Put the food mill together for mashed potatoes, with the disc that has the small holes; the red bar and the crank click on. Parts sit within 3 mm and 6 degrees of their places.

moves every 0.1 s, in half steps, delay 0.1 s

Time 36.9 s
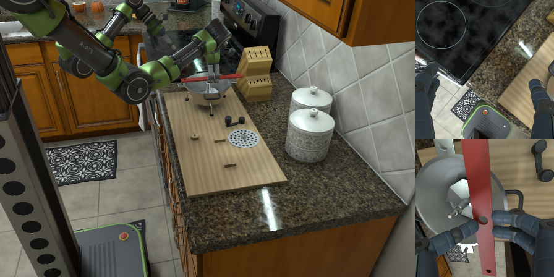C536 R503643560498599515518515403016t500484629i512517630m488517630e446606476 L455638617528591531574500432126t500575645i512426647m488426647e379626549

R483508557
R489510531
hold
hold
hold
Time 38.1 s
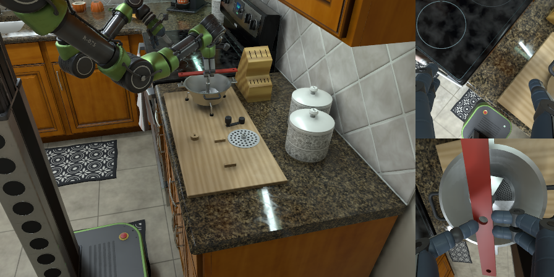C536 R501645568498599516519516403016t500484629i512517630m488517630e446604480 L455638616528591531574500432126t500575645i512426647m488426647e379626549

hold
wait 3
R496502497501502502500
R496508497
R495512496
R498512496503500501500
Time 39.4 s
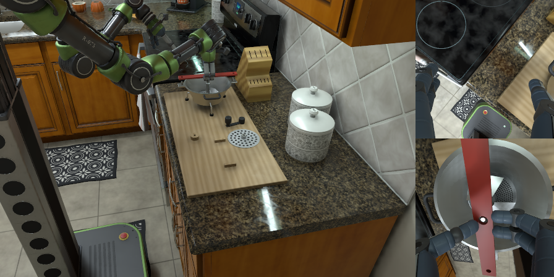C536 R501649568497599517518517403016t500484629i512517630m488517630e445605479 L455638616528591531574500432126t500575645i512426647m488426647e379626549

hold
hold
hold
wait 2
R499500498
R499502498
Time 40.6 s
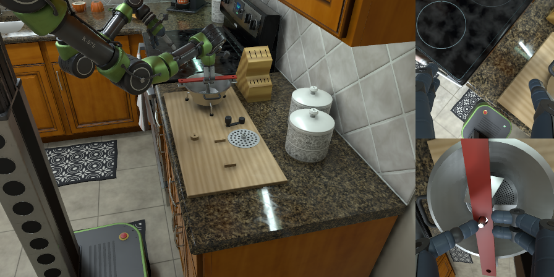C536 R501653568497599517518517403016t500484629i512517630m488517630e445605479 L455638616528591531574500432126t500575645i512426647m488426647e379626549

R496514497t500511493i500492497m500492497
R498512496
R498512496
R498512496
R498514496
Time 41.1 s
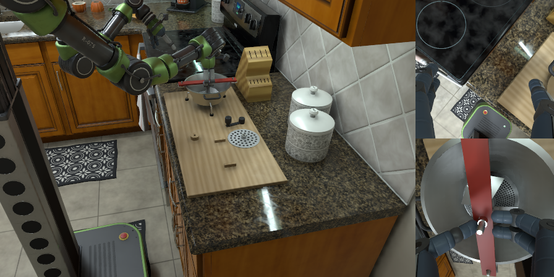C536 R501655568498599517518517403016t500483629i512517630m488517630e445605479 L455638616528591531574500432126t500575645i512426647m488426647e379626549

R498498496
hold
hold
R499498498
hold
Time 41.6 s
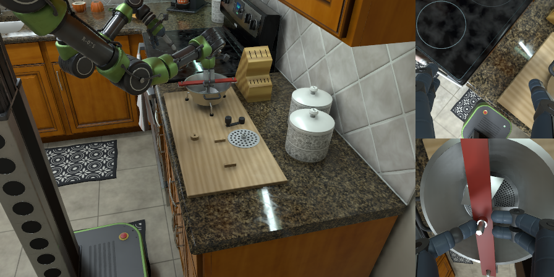C536 R501655568497599517518517403016t500483629i512517630m488516630e445605479 L455638616528591531574500432126t500575645i512426647m488426647e379626550

hold
R497502499t500514491i500491496m500491496
R497508499t500520485i500485493m500485493
R499516498t500523482i500483491m500483491
R498524496m500482491
R498532496
R498538496i500482490m500482490
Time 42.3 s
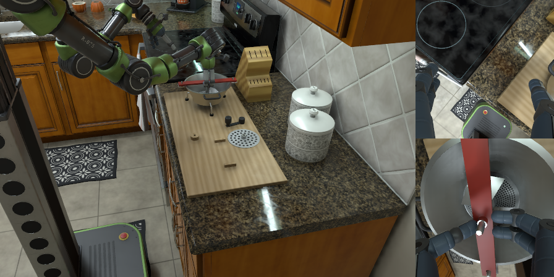C536 R501655568498598517518518403016t500483629i512517630m488517630e445605479 L454638616529591531574500432126t500575645i512426647m488426647e379626549

R498540496
hold
hold
hold
R499518498
R498504496
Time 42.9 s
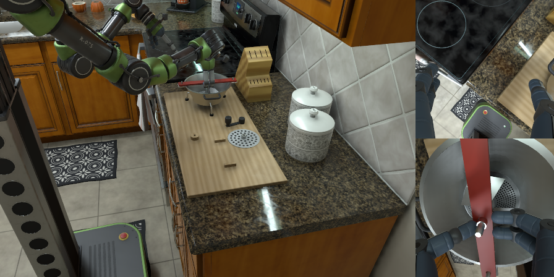C536 R500656568498598518518519403017t500483628i512517629m488517628e445605479 L454638616529591531574500432126t500575645i512426647m488426647e379626550

R499496498
R499490498
hold
hold
hold
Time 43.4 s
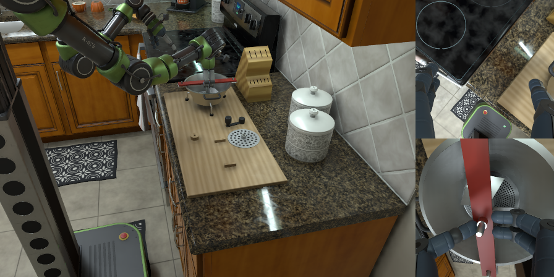C536 R500656568497599516518517403016t500483628i512517630m488517630e445605479 L455638617528591531574500432126t500575645i512426647m488426647e379626550

hold
R499494498t500518488i500486493m500486493
R499496498t500506497i500495498m500495498
Rt500499500i500501500m500501500
R498498496t500498500i500502500m500502500
Rt500496500i500504500m500504500
Rt500494500i500505500m500505500
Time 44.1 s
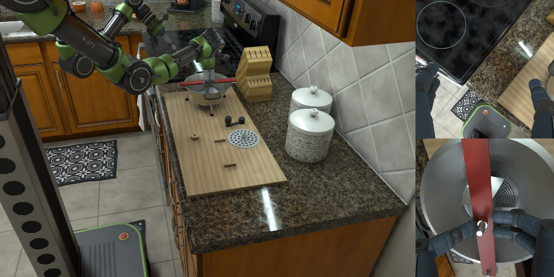C536 R501655568498599517518517403019t500482629i512518630m488518630e445605479 L455638616528591531574500432126t500575645i512426647m488426647e379626549

Rt500492500i500507500m500507500
hold
Rt500496501
hold
Rm500501501
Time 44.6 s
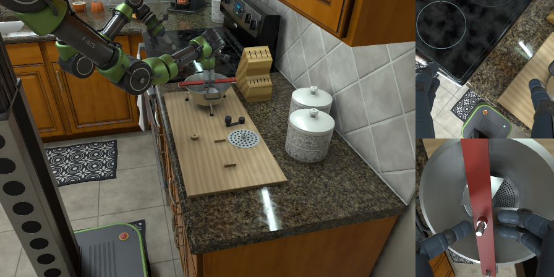C536 R500656568497599517518517403036t500473630i512525630m488526631e445605479 L455638616528591531574500432126t500575645i512426647m488426647e379626549

Rt500499500
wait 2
R498476496499498498500t500495500i500506501m500505500
R501452493500496496500
R514428479499492489500
R532422462498488483500i500502500
R552440440498482479500
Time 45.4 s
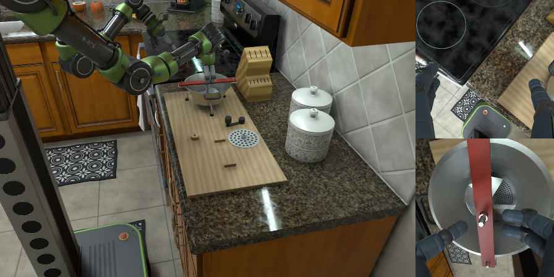C536 R503646565502599516522515404046t500468630i512531631m488531631e445605478 L455638617528591531574500432126t500575645i512426647m488426647e379626549

R569468425497480477500
R577502415496478475500
R579524415497478472500
R577540415497476472500
R575550419497476472500
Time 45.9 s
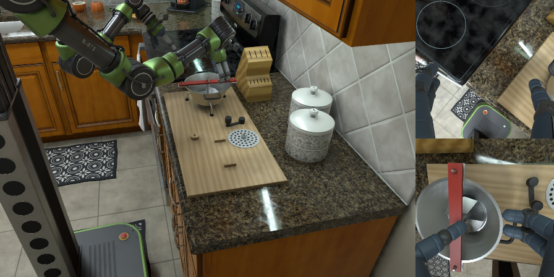C536 R519646549518597515539507408046t500468630i512531631m488531631e449607471 L455638616528591531574500432126t500575645i512426647m488426647e379626549

R569560422497478472500
R565568427497478472500
R556570436496482475500
R548570445496484480500
R532560462499488485500
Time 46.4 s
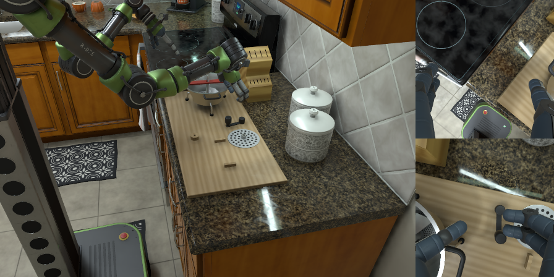C536 R532658536532593517552497415046t500468630i512531631m488531631e450609465 L455638616528591531574500432126t500575645i512426647m488426647e379626549

R519548476499492489500
R509530486
hold
hold
hold
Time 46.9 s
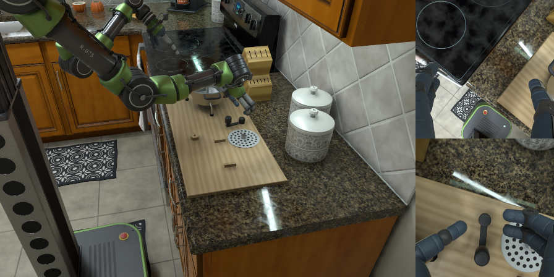C536 R536666532536592517556494417046t500468630i512531631m488531631e451609463 L455638616528591531574500432126t500575645i512426647m488426647e379626549

hold
hold
hold
R498496501
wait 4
R499528498t500505500i500495500m500495500
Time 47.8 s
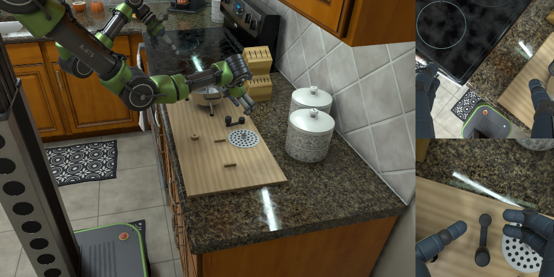C536 R536666532536592517556493417046t500468630i512531631m488531631e451609464 L455638616528591531574500432126t500575645i512426647m488426647e379626549

R499554498
R498568496t500505500i500495500m500495500
R498558496t500505500i500495500m500495500
R498540496t500505500i500495500m500495500
R498524496t500505500i500495500m500495500
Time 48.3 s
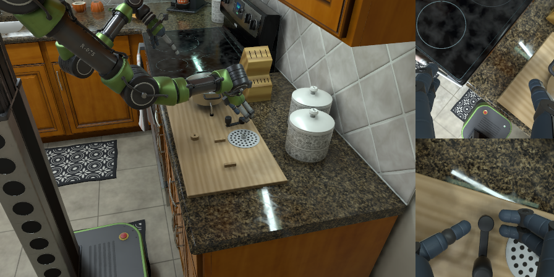C536 R536677532536592517556494417031t500476630i512524631m488524631e452608465 L455638616528591531574500432126t500575645i512426647m488426647e379626549

R497512499t500505500i500495500m500495500
R497504499t500505500i500495500m500495500
Rt500505500i500495500m500495500
Rt500505500i500495500m500495500
Rt500503500i500495500m500495500
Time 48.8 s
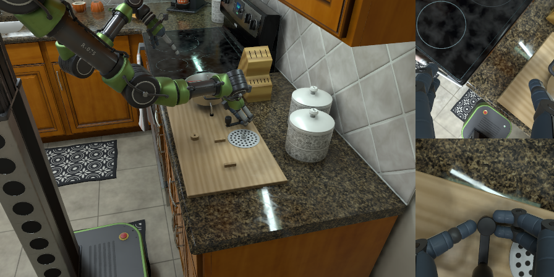C536 R536679532536592517556493417019t500482630i512518631m488518631e453607465 L455638616528591531574500432126t500575645i512426647m488426647e379626549

Rt500502499i500499499m500498499
Rt500506496i500496497m500495497
Rt500510494i500494496m500493496
Rt500510494i500493496m500491495
Ri500492496
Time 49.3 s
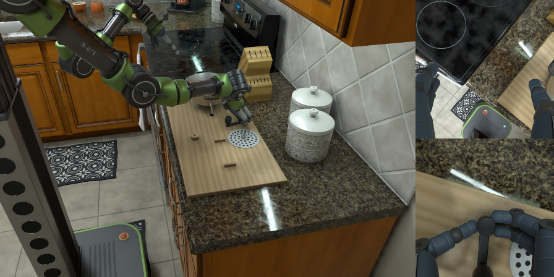C536 R536679532536592517556493417015t500485628i512516630m488517631e453607465 L455638616528591531574500432126t500575645i512426647m488426647e379626549

R498486496
R498464496t500505498i500494497m500493496
R497432499500498500500
R493402504499494498500i500494498
R483386514497490499500
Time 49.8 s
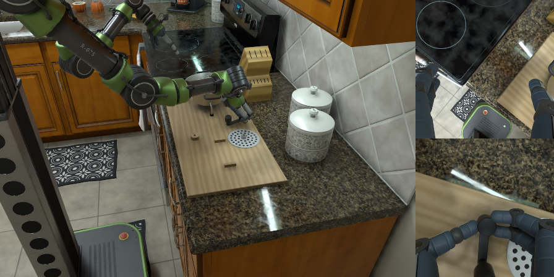C536 R535670533536592518557493418015t500484628i512516630m488516631e451608464 L455638616528591531574500432126t500575645i512426647m488426647e379626549

R468384529496486500500t500506497
R453394548494484501500t500507497i500493497m500492496
R438408563494482501500t500508496
R427424575493480499500i500492496m500491495
R419440582493480499500
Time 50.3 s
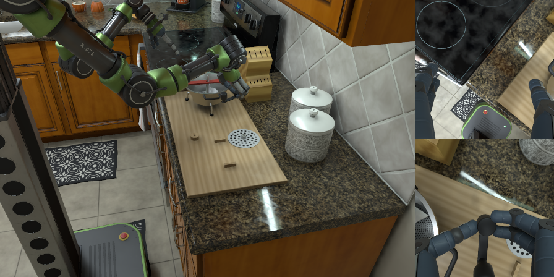C536 R527650541534592518565491425015t500484628i512516630m488516631e449608469 L455638616528591531574500432126t500575645i512426647m488426647e379626549

R415452587493480499500t500505498i500495498m500493497
R414462589494480501500
R417474586494480501500
R423486580494482501500m500494496
R436496566496486500500
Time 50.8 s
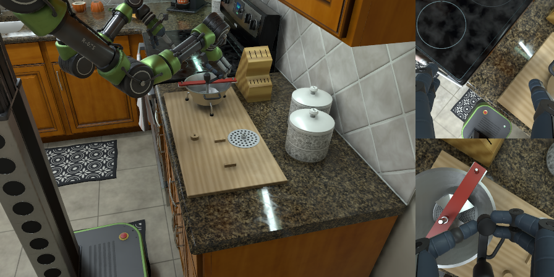C536 R509642562532593518576486436015t500484629i512516630m488516631e445605479 L455638616528591531574500432126t500575645i512426647m488426647e379626549

R451506549
R468510529500494500500
R483506514
hold
hold
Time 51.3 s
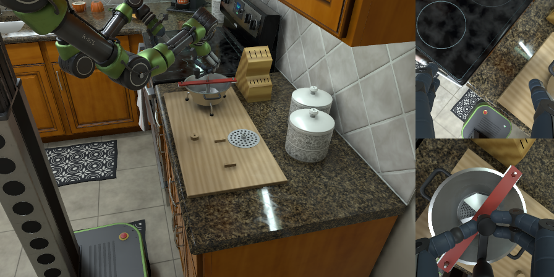C536 R502643569531593518579486440015t500484629i512516630m488516631e443603483 L455638616528591531574500432126t500575645i512426647m488426647e379626549

hold
R497504499492500506500
R497512499484500513500
R497514499
R496516497492500506500
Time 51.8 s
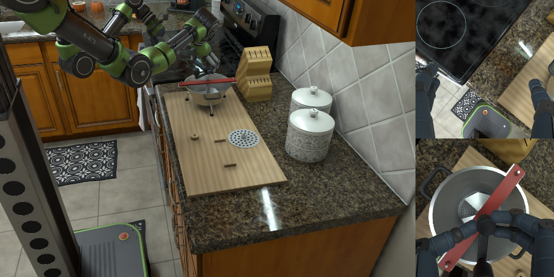C536 R502645569527595514579486441015t500484629i512516630m488516631e446600486 L455638616528591531574500432126t500575645i512426647m488426647e379626549

R498516496496500502500
R498518496
R498518496
R498518496
R498514496
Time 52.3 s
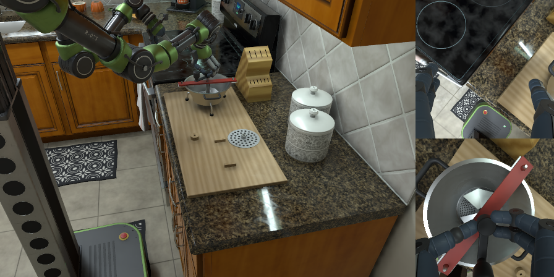C536 R502649569525596511580486441015t500484629i512516630m488516631e446600486 L455638616528591531574500432126t500575645i512426647m488426647e379626549

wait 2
Rt500507497m500492495
Ri500494497
Rt500509496i500493497m500491495
R498502496t500511494i500491496m500489493
R498506496
R498512496t500512494m500488493
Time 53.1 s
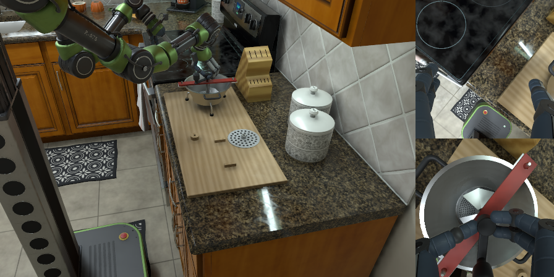C536 R502650569526596511580486441014t500485628i512515630m488516630e446600486 L455638616528591531574500432126t500575645i512426647m488426647e379626549

R498518496t500511494i500491496
R498524496
R498528496
R498530496
Rt500511494i500490496m500489497
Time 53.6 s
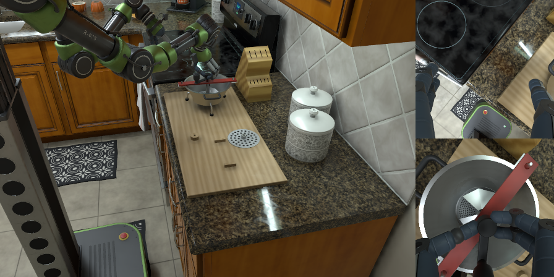C536 R502651569526596512580486441014t500486626i512516630m488518629e446599486 L454638616529591531574500432126t500575645i512426647m488426647e379626550

hold
hold
hold
R499526494t500512495i500488495m500486495
R499528494t500515492i500485493m500482493
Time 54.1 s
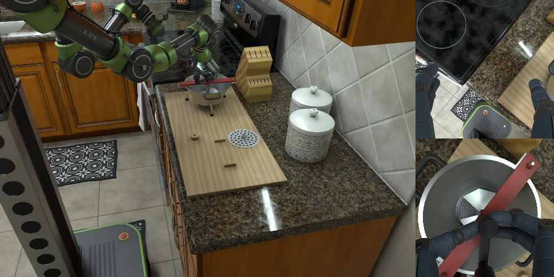C536 R502652570526596512580485441013t500487625i512516629m488518629e446599487 L454638616529591531574500432126t500575645i512426647m488426647e379626550

R499532494t500516491i500485492m500482492
R499536494
hold
R499532494t500515492
hold
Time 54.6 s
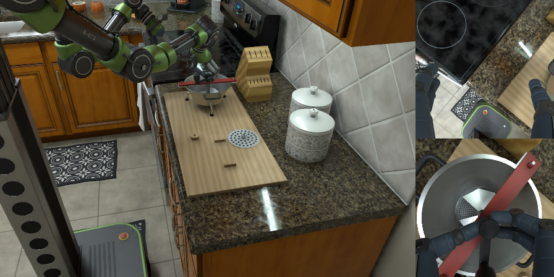C536 R502652570527596512579485441012t500488624i512516629m488519629e446599487 L454638616529591531574500432126t500575645i512426647m488426647e379626550

hold
R499516494t500513494i500486494m500483493
R499502494t500511495i500487495m500484494
R498494496t500511496i500488495
R498492496t500510496m500485494
R498492496i500489495m500486494
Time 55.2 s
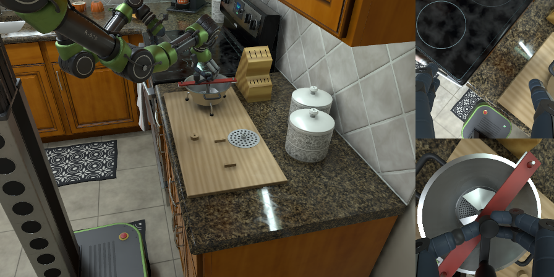C536 R501651569525596511580485441013t500487625i512516630m488518631e446599486 L455638617528591531574500432126t500575645i512426647m488426647e379626550

hold
Rt500510495m500487493
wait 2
R499498498t500505498i500494498m500493497
R499500498t500501500i500499500m500499500
Rt500499500i500501500m500502500
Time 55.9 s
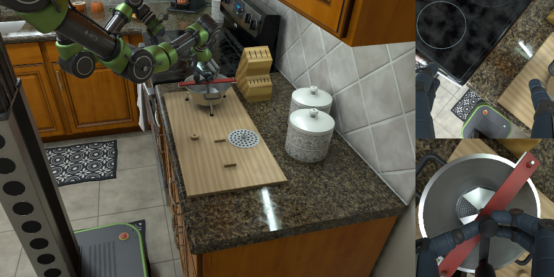C536 R501651569525596511580486441015t500486626i512517631m488518632e446600486 L455638616528591531574500432126t500575645i512426647m488426647e379626549

Rt500497500i500503500m500503500
Rt500496499i500503499m500504499
Rt500496500i500503499m500504500
Ri500503499m500503500
Rt500498502i500502500m500501500
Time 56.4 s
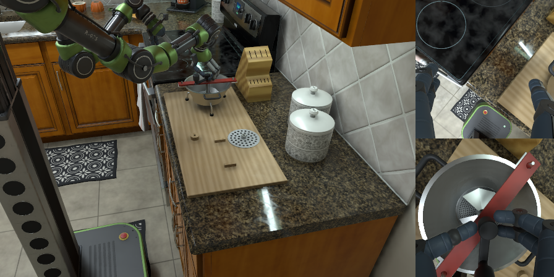C536 R502651569525596511580486441024t500481626i512521630m488523632e446600486 L455638617528591531574500432126t500575645i512426647m488426647e379626549

Rt500497502m500500499
Rt500497502
Rt500497502
R498500496
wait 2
R498476496t500491500i500509500m500508500
R496454493502500499500t500483508i500516508m500516508
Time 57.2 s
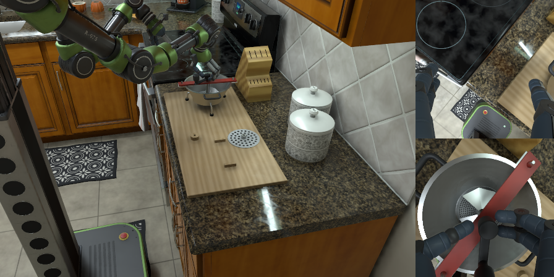C536 R501651569525596511580486441031t500476629i512523631m488524631e446600486 L455638616528591531574500432126t500575645i512426647m488426647e379626549

R482432475511498499500t500485508i500515508m500514508
R468422453518498499500
R452424432527496499500
R446432420529496498500
R442444418529496498500
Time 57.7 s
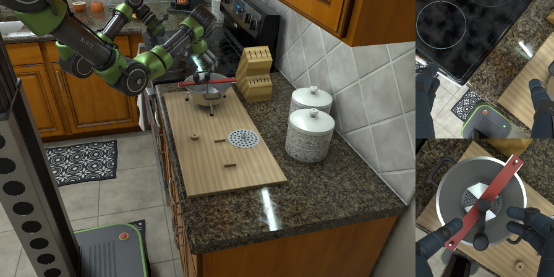C536 R495636561526593524581493441060t500461637i512538639m488538639e439610476 L455638616528591531574500432126t500575645i512426647m488426647e379626549

R446454425524496498500
R456466440518496499500
R467476456513498500500
R480486472
hold
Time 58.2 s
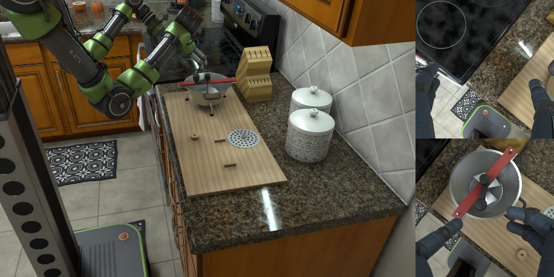C536 R487629549526589537582500442060t500461637i512538639m488538639e432618464 L455638616528591531574500432126t500575645i512426647m488426647e379626550

R496498493
hold
hold
hold
hold
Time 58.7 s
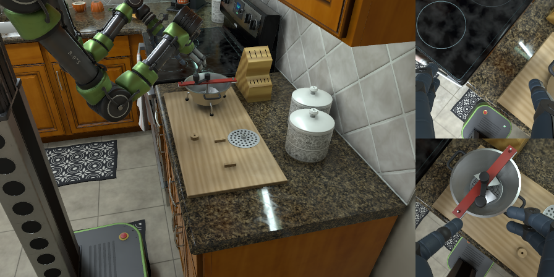C536 R486629549526589537582500442060t500461637i512538639m488538639e431618463 L455638616528591531574500432126t500575645i512426647m488426647e379626550

hold
hold
hold
hold
hold
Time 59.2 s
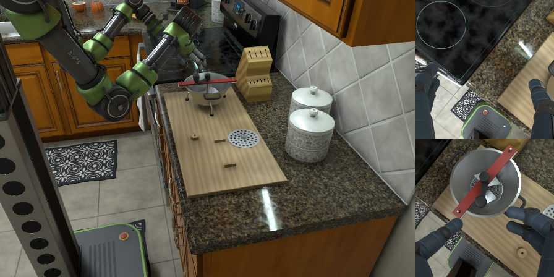C536 R486629549526589537582500442060t500461637i512538639m488538639e431618463 L455638616528591531574500432126t500575645i512426647m488426647e379626550

done
